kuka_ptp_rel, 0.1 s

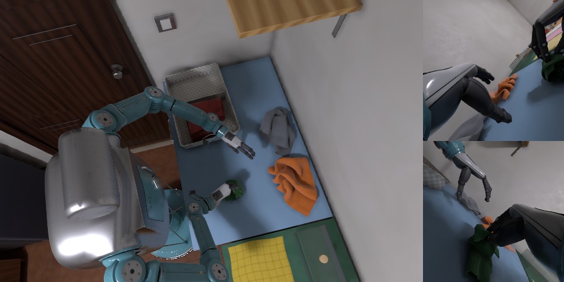R joints 53 25 -111 102 -39 -77 111, 446 -33 857, 61 14 -78, 76 17 62, 2, tips 15 36 126, 22 53 126, 4 54 127. L joints 47 38 -73 75 -6 18 58, 549 94 887, 38 -52 -77, -44 63 -64, 90, tips 15 6 124, 21 -99 126, 4 -99 125. Torso joints 369. Base. Camera 358 -256 2044, 5 37 -93, 95 -32 -7

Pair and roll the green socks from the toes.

R: PTP_REL {A1 -0.74, A2 0.38, A3 -0.77, A4 -0.49, A5 -2.76, A6 0.10, A7 1.46}
R: GRIP(0.0)
L: GRIP(90.0)
